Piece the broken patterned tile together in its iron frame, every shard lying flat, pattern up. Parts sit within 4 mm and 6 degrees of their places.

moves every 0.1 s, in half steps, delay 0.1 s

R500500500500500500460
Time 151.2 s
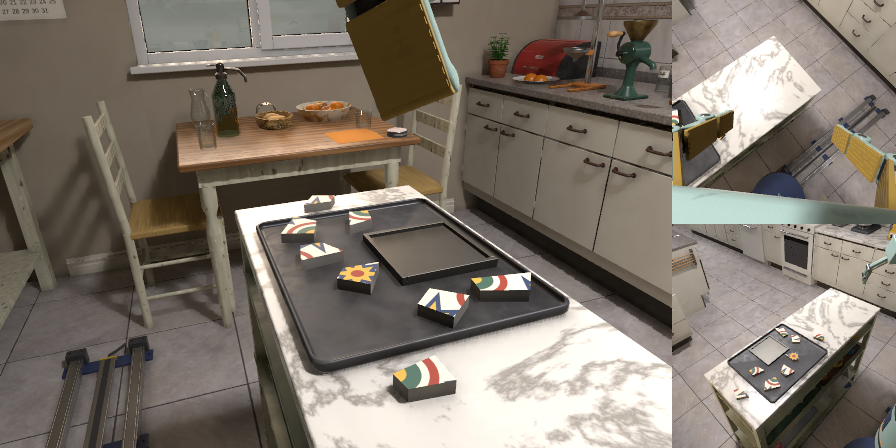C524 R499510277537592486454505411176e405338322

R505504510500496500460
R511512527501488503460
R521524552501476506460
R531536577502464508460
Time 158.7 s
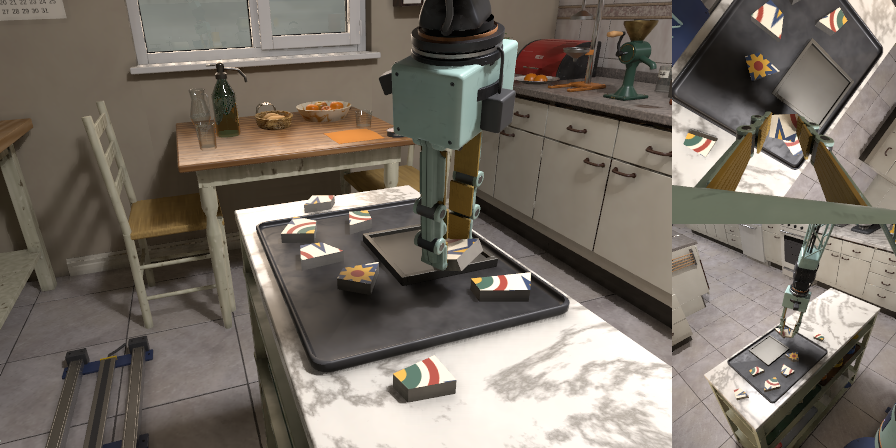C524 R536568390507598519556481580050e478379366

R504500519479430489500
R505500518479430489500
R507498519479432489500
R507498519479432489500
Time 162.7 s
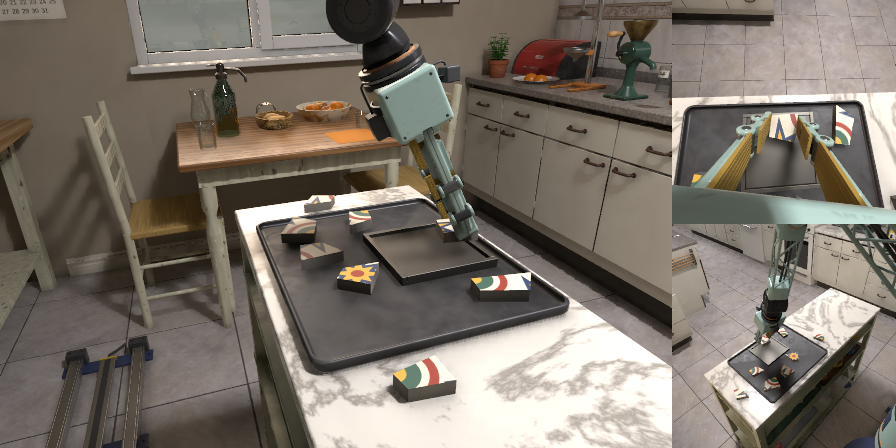C524 R546574421542591506514500401050e474387398

R500508500
R500508500
R500508500
R500508500
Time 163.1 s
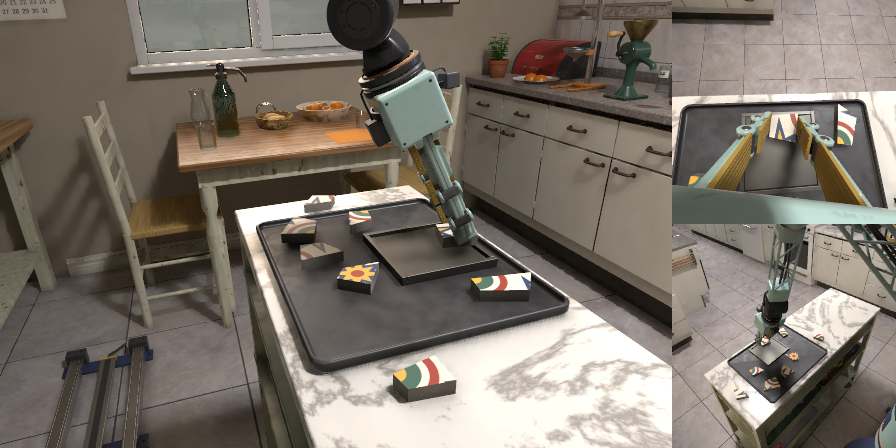C524 R546576421542591506514500401050e475388399

R500510500
R500510500
R502508501
R502506501
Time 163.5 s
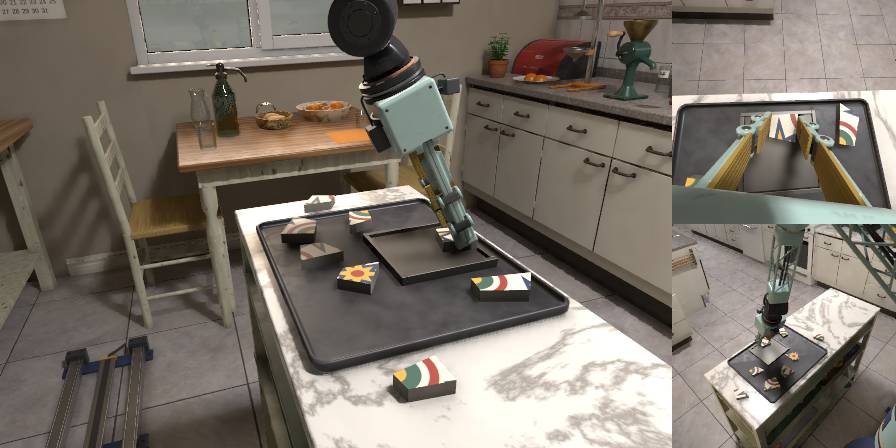C524 R546578421542591506514500401050e476390400

hold
R501504498
hold
R500500500
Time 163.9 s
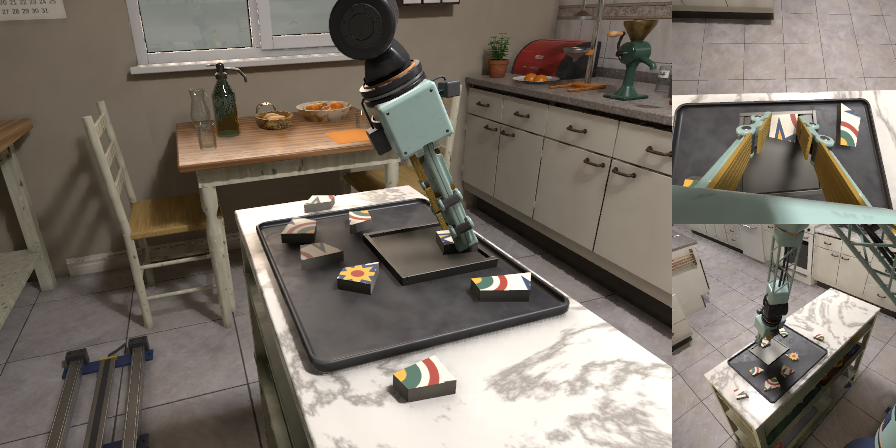C524 R546579421542590506514500401050e477390400

hold
hold
R500500500500502500510
R500500500500502500506
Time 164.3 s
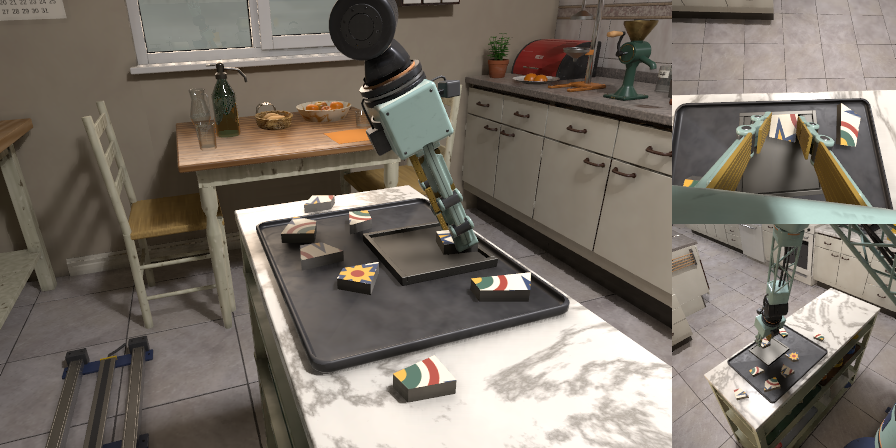C524 R546579421542590506513500401051e477390400

R500500500500500500500
hold
hold
hold
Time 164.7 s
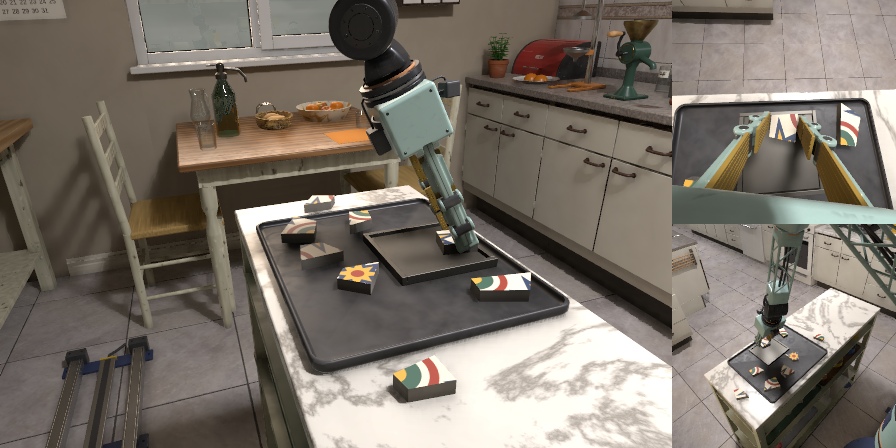C524 R546579421542590506513500401056e477390400

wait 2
R500486500
R500472500
R501464496499496502500
R503470488497490505500
R507482478495482508500
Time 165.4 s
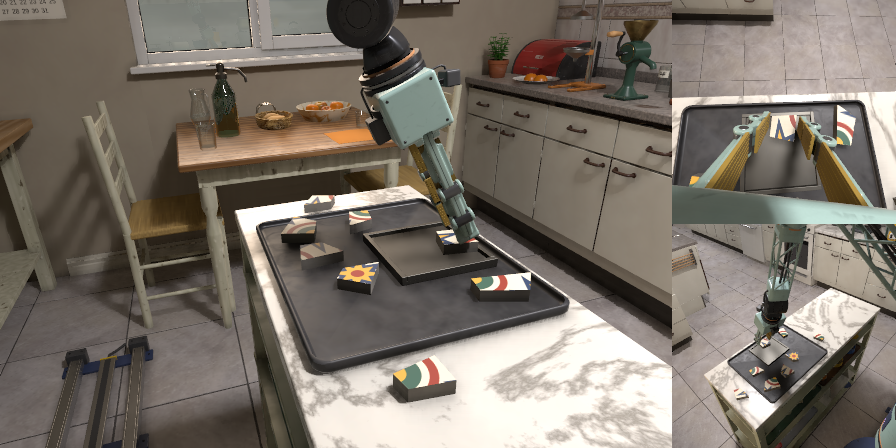C524 R546573420541591506516499401056e473386397

R507494471495474508500
R508502469493472510531
R508502462493466510500
R508500458495462511500
